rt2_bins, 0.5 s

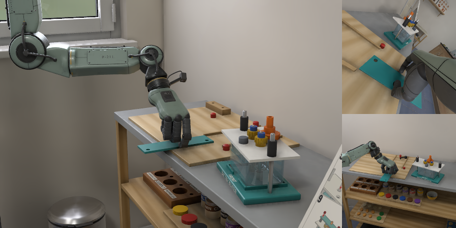R 434 -211 12, 0 -4 -100, 9 -100 4, 16, tips 23 31 129, 24 78 131, 8 54 76, -13 51 68. Camera 3 -1412 477, 31 91 -28, 94 -33 -1

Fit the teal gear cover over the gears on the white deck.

0 121 168 128 128 128 58 254 128 128 128 128 128 128 128 128 128 128 128 128
